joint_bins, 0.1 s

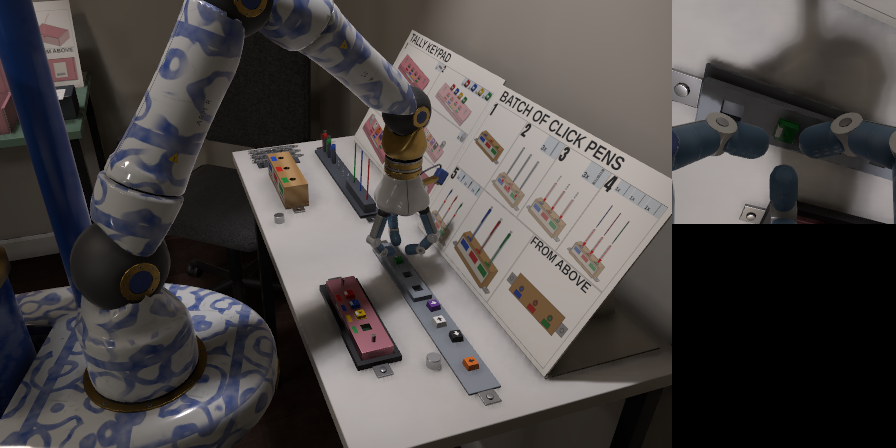R joints -40 28 -7 105 4 48 115, 430 252 34, -1 -1 -100, 11 -99 1, 22, tips 0 -19 132, 16 10 133, -16 9 133. Torso joints 437. Camera 306 -586 596, 2 86 -52, 100 -3 -2

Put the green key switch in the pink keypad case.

128 128 128 128 129 128 129 39 128 128 128 128 128 128 128 128 128 128
